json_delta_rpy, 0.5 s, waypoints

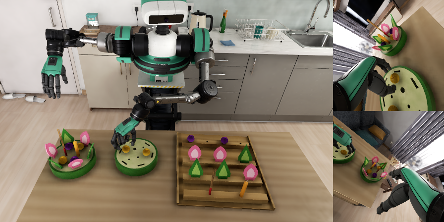R 392 -439 1092, 0 0 -100, 100 0 0, 96, tips 15 -12 123, 21 106 124, 4 106 125, -13 107 122, -28 104 102. L 544 -157 904, 20 5 -98, -35 94 -2, 47, tips 15 -16 124, 24 -78 126, 7 -78 125, -10 -42 63, -21 -39 58. Base. Camera 1265 -19 1630, -80 4 -60, 2 100 3

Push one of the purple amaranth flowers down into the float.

{"right": {"position": {"x": -0.1, "y": 0.2, "z": 0.1}}, "left": {"position": {"x": -47.9, "y": 176.8, "z": 17.5}, "rotation": {"roll": 1.0, "pitch": 0.1, "yaw": -18.0}, "thumb": {"thumb_x": 0.1, "thumb_y": 0.4, "thumb_z": 0.0}, "index": {"index_x": 0.0, "index_y": -0.1, "index_z": 0.0}, "middle": {"middle_x": 0.0, "middle_y": -0.2, "middle_z": 0.0}, "ring": {"ring_x": 0.0, "ring_y": 1.1, "ring_z": 2.1}, "little": {"little_x": 0.0, "little_y": 0.0, "little_z": 2.0}}}
